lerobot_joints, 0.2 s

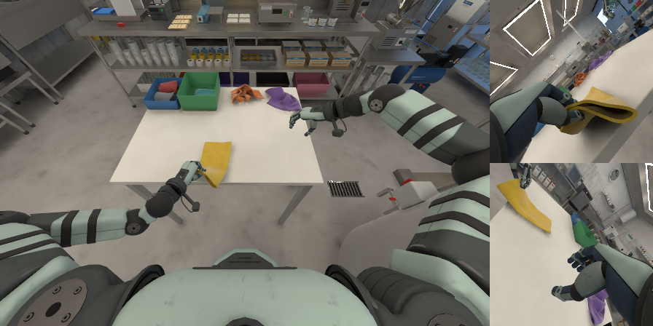R joints 105 53 76 85 42 -26 -102, 579 -208 964, 9 15 -98, 52 84 18, 50, tips 13 8 104, 18 70 105, 3 71 105, -11 71 102. L joints 70 70 60 138 -43 42 -121, 447 165 877, 51 -24 -82, -81 19 -56, 2, tips 13 -29 106, 21 -42 106, 3 -44 107, -11 -39 102. Torso joints 691. Base. Head 0 56. Camera 125 0 1412, 56 0 -83, 0 -100 0
{"right_j1.pos": 105.4, "right_j2.pos": 52.7, "right_j3.pos": 75.9, "right_j4.pos": 84.6, "right_j5.pos": 42.4, "right_j6.pos": -26.3, "right_j7.pos": -102.2, "right_grip.pos": 62, "right_thumb_x.pos": 12.9, "right_thumb_y.pos": 7.6, "right_thumb_z.pos": 104.3, "right_index_x.pos": 17.6, "right_index_y.pos": 70.3, "right_index_z.pos": 105.2, "right_middle_x.pos": 3.1, "right_middle_y.pos": 70.6, "right_middle_z.pos": 105.2, "right_ring_x.pos": -10.6, "right_ring_y.pos": 70.9, "right_ring_z.pos": 102.3, "left_j1.pos": 70.1, "left_j2.pos": 69.9, "left_j3.pos": 60.0, "left_j4.pos": 138.2, "left_j5.pos": -42.5, "left_j6.pos": 41.9, "left_j7.pos": -120.7, "left_grip.pos": 2, "left_thumb_x.pos": 13.2, "left_thumb_y.pos": -28.9, "left_thumb_z.pos": 105.9, "left_index_x.pos": 20.8, "left_index_y.pos": -42.4, "left_index_z.pos": 105.7, "left_middle_x.pos": 2.6, "left_middle_y.pos": -44.5, "left_middle_z.pos": 106.9, "left_ring_x.pos": -10.9, "left_ring_y.pos": -38.5, "left_ring_z.pos": 101.9, "t1.pos": 690.7, "forward.pos": 0.0, "left.pos": 0.0, "turn_left.pos": 0.0, "pan.pos": 0.0, "tilt.pos": 56.0}

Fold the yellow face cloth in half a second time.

{"right_j1.pos": 105.4, "right_j2.pos": 52.7, "right_j3.pos": 75.9, "right_j4.pos": 84.6, "right_j5.pos": 42.4, "right_j6.pos": -26.3, "right_j7.pos": -102.2, "right_grip.pos": 62, "right_thumb_x.pos": 12.8, "right_thumb_y.pos": 7.0, "right_thumb_z.pos": 104.1, "right_index_x.pos": 17.1, "right_index_y.pos": 71.2, "right_index_z.pos": 104.7, "right_middle_x.pos": 3.9, "right_middle_y.pos": 71.0, "right_middle_z.pos": 105.2, "right_ring_x.pos": -10.3, "right_ring_y.pos": 71.1, "right_ring_z.pos": 101.8, "left_j1.pos": 85.1, "left_j2.pos": 71.5, "left_j3.pos": 62.3, "left_j4.pos": 138.0, "left_j5.pos": -10.9, "left_j6.pos": 47.9, "left_j7.pos": -91.8, "left_grip.pos": 0, "left_thumb_x.pos": 15.0, "left_thumb_y.pos": -55.4, "left_thumb_z.pos": 94.8, "left_index_x.pos": 16.2, "left_index_y.pos": -29.6, "left_index_z.pos": 100.6, "left_middle_x.pos": 3.7, "left_middle_y.pos": -34.7, "left_middle_z.pos": 101.9, "left_ring_x.pos": -10.8, "left_ring_y.pos": -38.6, "left_ring_z.pos": 101.8, "t1.pos": 690.7, "forward.pos": 0.2, "left.pos": 0.1, "turn_left.pos": 0.0, "pan.pos": 0.0, "tilt.pos": 56.0}
